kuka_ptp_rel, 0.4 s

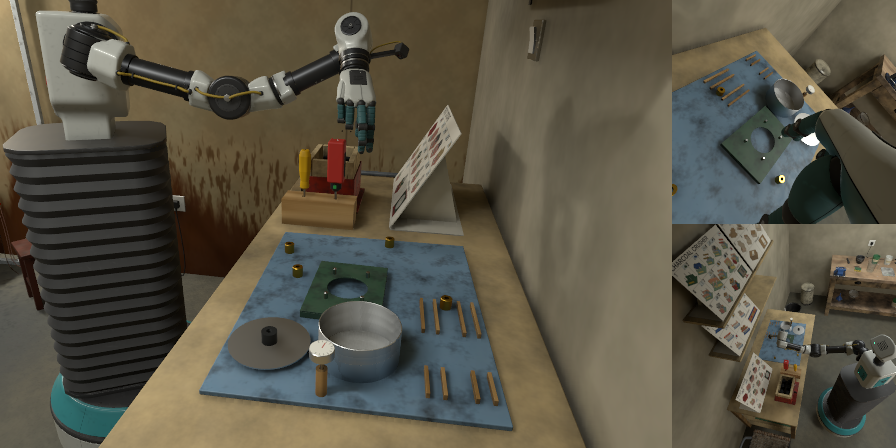R joints 71 21 47 -31 -110 72, 552 -530 277, 0 2 -100, -25 -97 -2, 96, tips 15 -12 123, 23 102 126, 6 106 125, -10 40 66, -21 39 60. Torso joints 349. Base. Camera 180 -1429 505, 31 86 -40, 95 -32 3

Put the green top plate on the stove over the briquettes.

PTP_REL {A1 0.05, A2 -0.08, A3 -0.08, A4 -0.09, A5 0.01, A6 0.04}
SET_base({forward -14.5, left -67.0, turn_left 1.29})
